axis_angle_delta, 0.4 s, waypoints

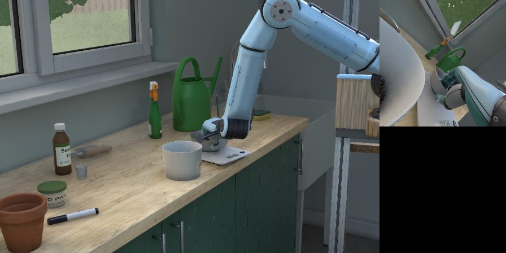R 157 -643 61, -53 -21 -82, -58 -61 53, 22, tips 15 30 124, 21 70 125, 5 64 125, -12 63 121, -28 66 109. Camera 1859 -144 594, -92 -31 -26, -32 95 -2

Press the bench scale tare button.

position: 0.5 1.5 4.3; rotation: -0.19 -0.80 -0.57 1.8; gripper: 2.8; thumb: 0.0 -0.4 0.0; index: 0.0 -0.1 0.0; middle: -0.1 0.3 0.0; ring: 0.0 0.5 0.1; little: 0.0 0.4 0.0
